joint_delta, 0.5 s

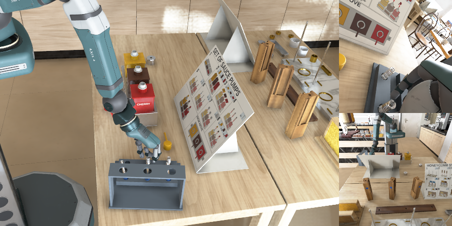R joints 54 57 108 -21 0, 397 -433 856, 0 0 -100, 59 -81 0, 16, tips 15 25 125, 16 69 126, 6 43 74. Torso joints 759. Base. Camera 24 -1144 1723, 41 65 -64, 88 -48 7

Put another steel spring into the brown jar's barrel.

R500501500499500487t500509500i500490500m500499499 B500500500
